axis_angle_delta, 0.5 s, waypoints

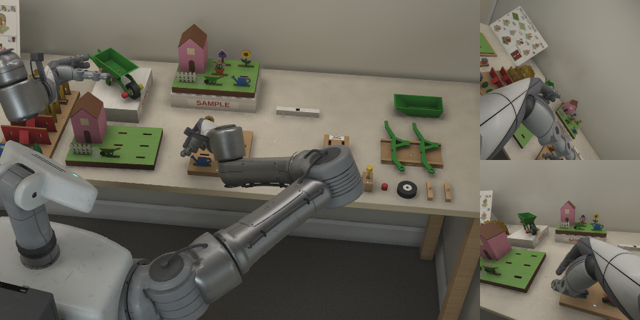R 675 -39 77, -1 60 -80, 99 11 7, 4, tips 16 36 134, 17 65 136, 7 47 80, -11 44 71. L 575 130 375, 72 -66 -21, -60 -74 30, 104, tips 9 10 133, 25 -112 135, 6 -113 135, -11 -113 131. Base. Camera -623 -565 1358, 70 20 -69, 27 -96 -1

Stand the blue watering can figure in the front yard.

right position: 0.8 -4.9 -2.3; rotation: -0.87 0.45 -0.18 1.0; gripper: 0.3; thumb: 0.0 0.1 -0.1; index: -0.1 0.0 -0.1; middle: 0.0 0.0 0.0; ring: 0.0 0.0 -0.1
left position: 0.0 0.0 0.0
base: 0.0 0.0 0.0
